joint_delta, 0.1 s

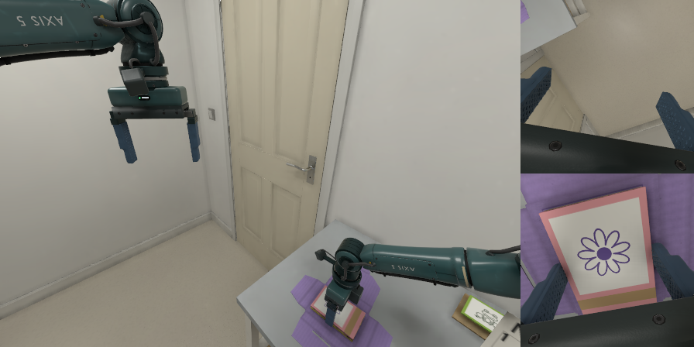R joints 73 44 -106 87 -102 63 5, 466 -248 21, -1 -1 -100, 68 -73 0, 87. L joints 133 24 -115 71 -52 98 -139, 502 157 482, 0 0 -100, 0 100 0, 110. Torso joints 489. Base. Camera 121 -6 628, 89 -5 -45, -6 -100 0

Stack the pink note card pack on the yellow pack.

R500500500501500500500515 B500500500
